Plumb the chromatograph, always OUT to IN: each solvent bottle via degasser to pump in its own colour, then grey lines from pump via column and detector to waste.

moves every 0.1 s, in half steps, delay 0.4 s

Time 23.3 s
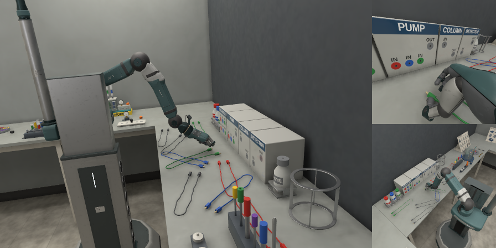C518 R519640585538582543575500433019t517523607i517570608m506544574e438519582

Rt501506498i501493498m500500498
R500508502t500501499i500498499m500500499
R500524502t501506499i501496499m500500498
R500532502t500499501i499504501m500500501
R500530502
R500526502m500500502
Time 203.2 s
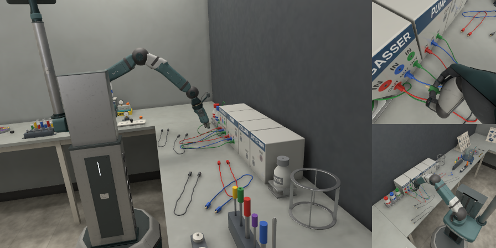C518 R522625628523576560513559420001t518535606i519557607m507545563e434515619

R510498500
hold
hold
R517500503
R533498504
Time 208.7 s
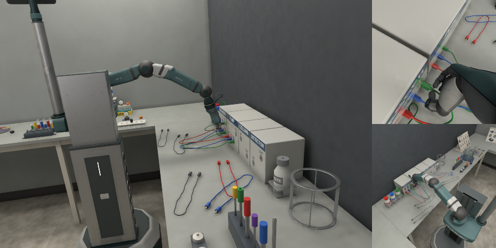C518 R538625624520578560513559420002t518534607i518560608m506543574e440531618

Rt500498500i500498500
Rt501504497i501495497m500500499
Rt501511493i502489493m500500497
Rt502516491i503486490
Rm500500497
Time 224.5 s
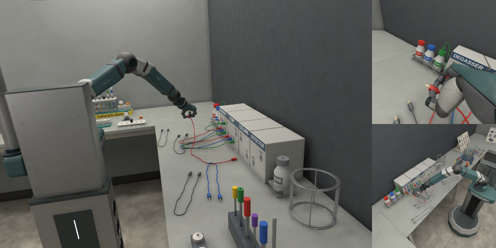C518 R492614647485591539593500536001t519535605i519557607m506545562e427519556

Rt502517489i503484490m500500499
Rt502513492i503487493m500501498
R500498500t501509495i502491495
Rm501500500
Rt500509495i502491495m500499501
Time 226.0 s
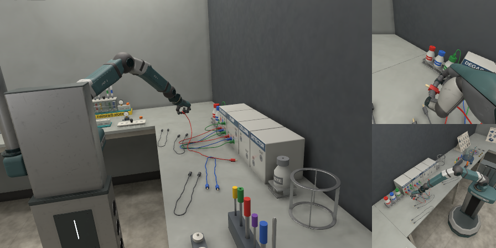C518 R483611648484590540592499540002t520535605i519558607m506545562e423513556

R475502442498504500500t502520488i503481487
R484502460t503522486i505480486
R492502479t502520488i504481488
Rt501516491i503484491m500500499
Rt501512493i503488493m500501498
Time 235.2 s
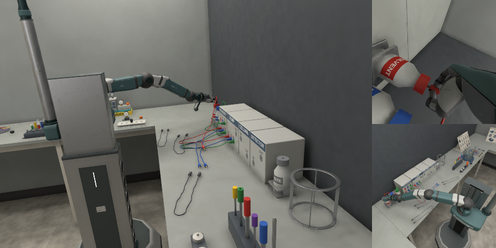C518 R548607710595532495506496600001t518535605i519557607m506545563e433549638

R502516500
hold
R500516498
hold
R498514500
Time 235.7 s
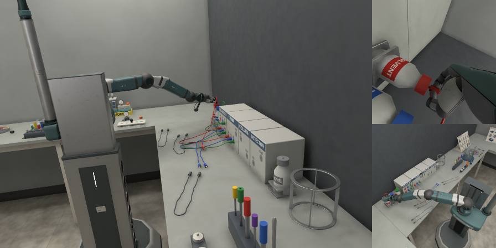C518 R548608710595532495506496600001t517535605i519557607m506545563e433550638

hold
R500514500
hold
hold
hold
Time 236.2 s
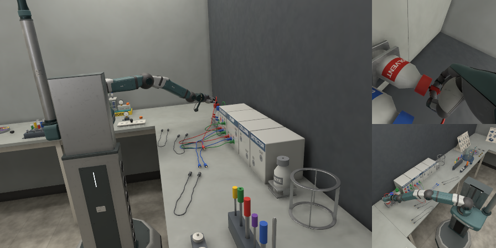C518 R548608710595532495506496600001t517536605i519557607m506545563e433550638

R500508500t503511494i502489494
R500502500t500500501i500499500
R500502500t500498500i500501500
R500500500t500496501i500503500
R500488500t500496499i500503499
R500476502498500498500
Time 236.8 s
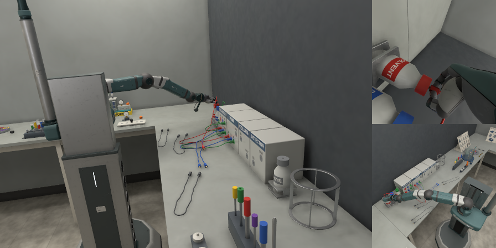C518 R548608710595532495506496600001t517535605i518558607m506545563e433550638

R500470502494498499500i499503500m500499502
R498474502492498500500m500499504
R498484502t501500501m500499506
Rm500499505
Rm500500505
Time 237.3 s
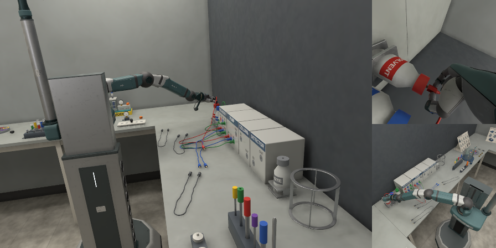C518 R547605711595532495506497600008t517530605i518562607m506545563e432546638

Rt500505500i500496500m500500506
hold
Rt500504500i500495500
Ri500495500
Rt500502500i500495500
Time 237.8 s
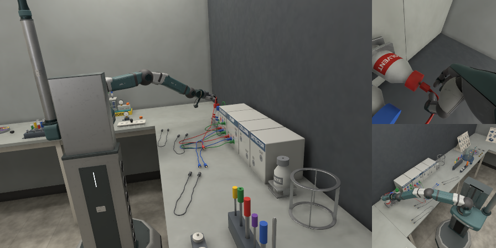C518 R547602711595531495505500600009t517530606i518564607m506543571e432545638

Ri501495500
Rt501503500i501495500
Ri501495500
Rt501503500i500498500
Rt501504497i501495497m500500499
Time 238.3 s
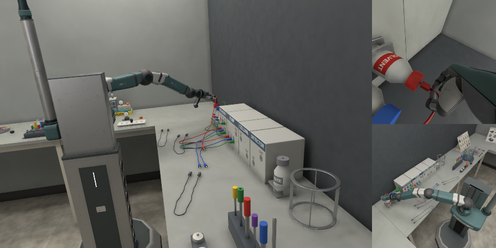C518 R547602711595531495505500600000t517535606i519556608m506543574e432545638

Rt501509495i501491494m500500497
Rt502510494i502490493
Rt502511494i500490493m500500497
Rt502512494i499489493m500500497
Rt502512493i502488492m500500497
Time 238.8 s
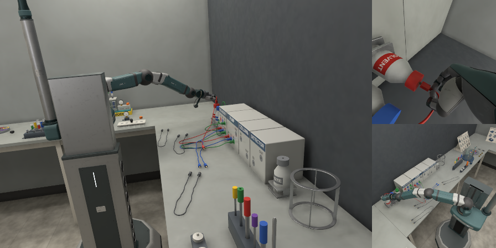C518 R547602711595531495505500600000t517537606i520552608m506543574e432545638

Rt503514492i503487491m500500497
Rt503516491i504485490m500500497
Ri503486490m500500497
Rt502515491m500500497
R502508500i503486490m500500497
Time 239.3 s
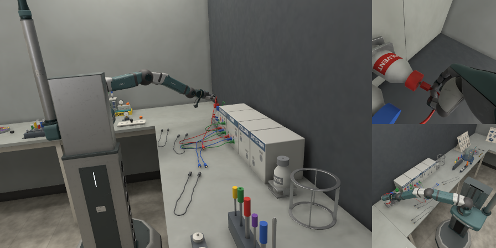C518 R547602711595531495505500600000t517538605i519551607m506544569e432544638

R502516498t502516491m500501498
R502524498m500501498
R502532498t502514492i503487492
R502536500t502513493i503488492m500501500
R502540500t502513492i503487492m500500501
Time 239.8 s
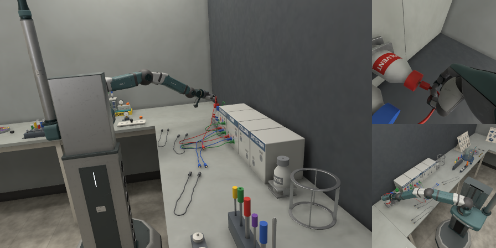C518 R547602711595531495505500600000t518540605i520550606m507544564e432545638

R502546500t502514492i503487491
hold
Rt502515491i503486490
Ri503485490
hold
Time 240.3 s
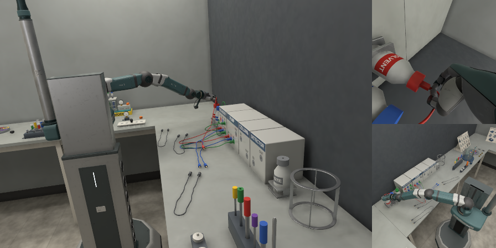C518 R547603711595530495505499600000t518540606i519550607m507545563e433548638

R504536497
R502516498
R502498498
R502494498
Rt504516490i503485489m500500499
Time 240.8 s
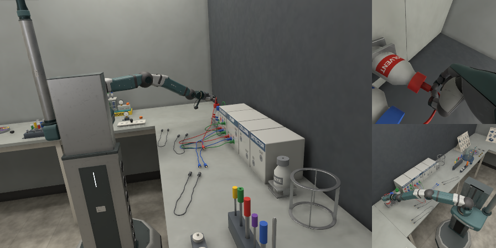C518 R547604711595531495505499600000t515539606i520550607m507545564e433548638

Rt505517490
hold
Rt505516490
Rt504510493i502491492m500500502
Rt503499498i499505498m500498507
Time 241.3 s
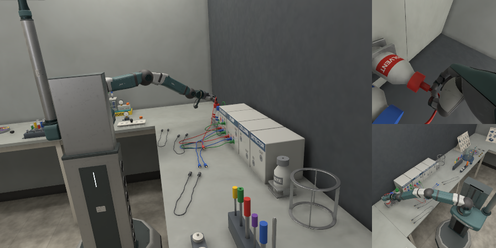C518 R547603711595532495505500600000t515539606i520550608m507545563e432545638

Rt503491502i498514500m500499507
Rt503489503i498514501m500500505
Rt501489503i498511501m500500503
Rt500495499i499504500m499500505
Rt500499499
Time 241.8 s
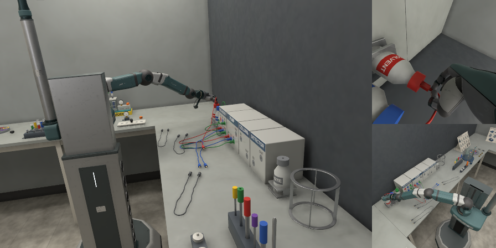C518 R547603710595531495505500600000t516538605i519554606m507543567e432545638

R496498501t500501499i500499500
R484492501500498500500
R472484501
R461476499500498500500
R455472496500496500500
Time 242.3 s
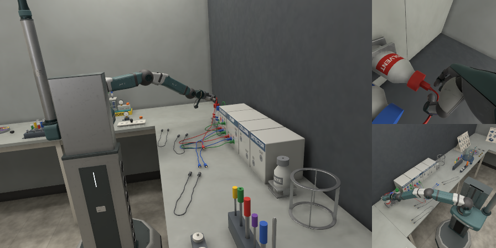C518 R547603710595531495505500600013t518527607i517567608m506543574e432545638

R448468494
R441464491500496500500
R449468491
R464478493500498500500
R483490495
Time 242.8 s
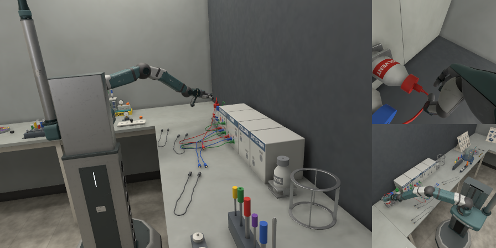C518 R538598710595531497503500600012t518528606i517566608m506543574e428529638

hold
hold
hold
hold
B499500500
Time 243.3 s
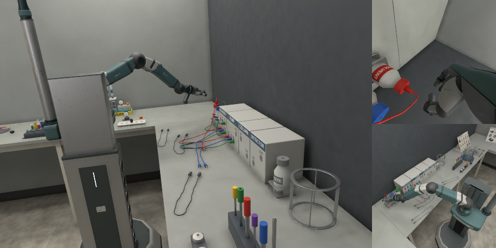C518 R529592709595531500501500600012t518528606i517566608m506543574e424519637

B491500501
B476500501
B460500502
B449500503
B446500504
B451500504
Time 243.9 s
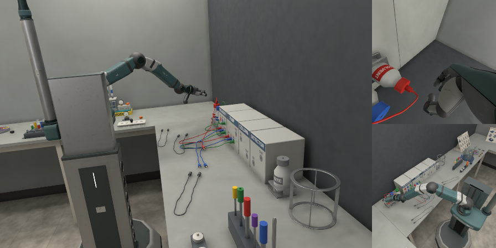C518 R529592706595531499500500600012t518528606i517566608m506543574e425519633

B462500503
B478500501
hold
hold
hold
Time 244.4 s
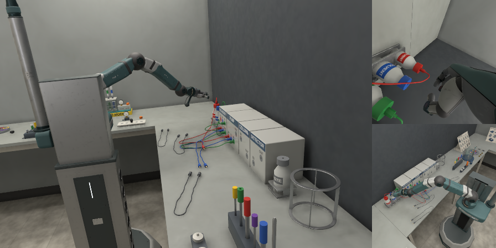C518 R532592682595531501499500600012t518528606i517566608m506543574e428519609

hold
hold
hold
hold
R495506474501504504500t498489501i498512500
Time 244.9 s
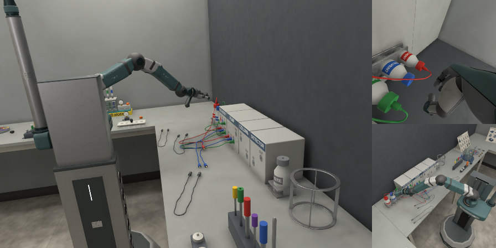C518 R532592681595531501499500600012t518528606i517566608m506543574e428519607

R490516447502508510500t497483509i497521513
R485524419503512514500t498481516i498518517
R484528403505514515500t501486514
R482530395505516517500t502492508i501505505
R482532394506518519500t500497503
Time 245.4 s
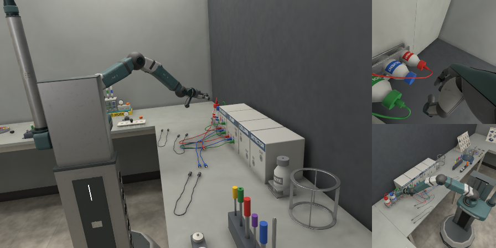C518 R531594675594534498502499600027t516519610i515577612m506543575e428517605

R483532391506518519500t498498501
R483532391505520517500
R483532391505520517500
R483532391505522517500
R485530391505522517500
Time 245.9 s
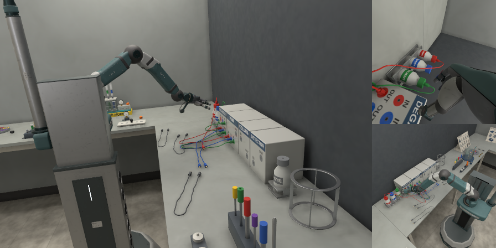C518 R526602649587548488517496599048t516504625i515591625m506543575e428508596

R485532391507524517500
R485532391507524517500
R483534391507526517500
R483532391507526517500
R483532391507526517500
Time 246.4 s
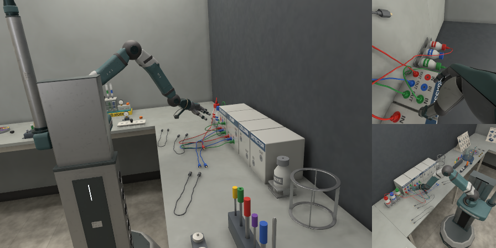C518 R520611621575562476536494593049t515503624i515591625m506543575e429503586

R483532391509528515500
R485532389509528515500
R485532389509530515500
R485532389509530515500
R483532389509530515500
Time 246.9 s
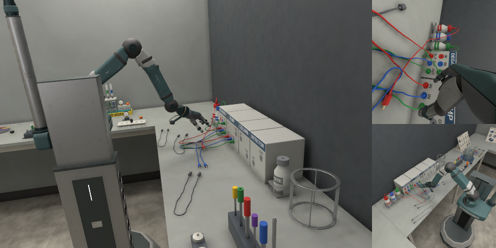C518 R515620593558574465557494582049t515503624i515591625m506543575e432502576

R483532389510532512500
R483532389510532512500
R483534389510532512500
R483532389510532512500
R484530395510532510500
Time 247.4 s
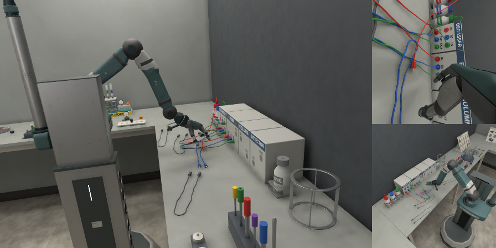C518 R510629565538583459578496563049t515503624i515591625m506543575e435503564

R488524415508526509500
R490518439505518505500
R496508466502510502500
R497504486
R499500496
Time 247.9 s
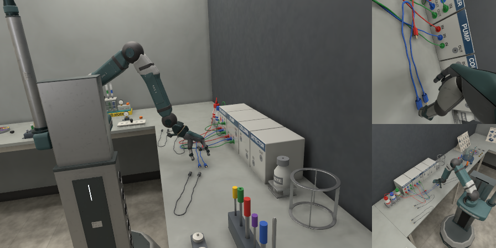C518 R505637540518590460592499539049t515503624i515591625m506543575e438507550

hold
R496500499
R482502493500502500500
R471504485500504500500
R466506482500506500500
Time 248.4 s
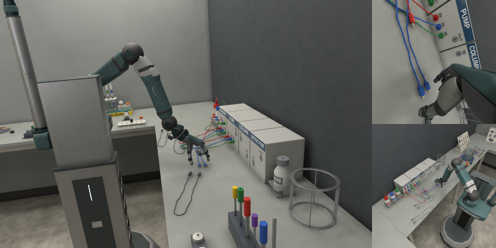C518 R505638536515591460594500535049t515503624i515591625m506543575e438508548

R468510484
R480516490
R491520496
R498520498
R500518500
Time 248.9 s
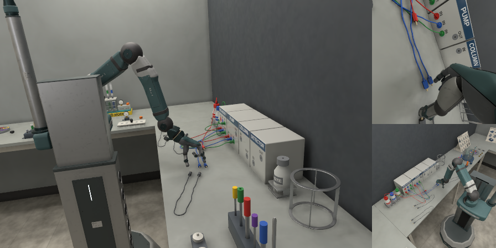C518 R498640532514591460595500532049t515503624i515591625m506543575e437507546

R502512500
R507504503
R520500508500498500500
R533500514500496500500
R542500517500496500500
